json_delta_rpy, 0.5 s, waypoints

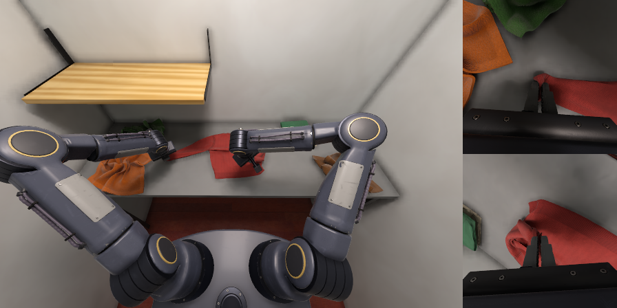R 465 -90 891, 34 -28 -90, -48 77 -42, 4. L 531 340 829, 37 23 -90, 54 -84 1, 5. Base. Head 0 52. Camera 48 1 1469, 61 0 -79, 0 -100 0

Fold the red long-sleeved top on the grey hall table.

{"right": {"position": {"x": -10.0, "y": 30.0, "z": -25.0}, "rotation": {"roll": -10.5, "pitch": 1.6, "yaw": 15.8}, "grip": 0.00}, "left": {"position": {"x": 0.3, "y": -0.2, "z": 0.0}, "grip": 0.06}, "base": {"forward": 0.0, "left": -0.1, "turn_left": 0.0}, "head": {"pan": 0.2, "tilt": -0.1}}
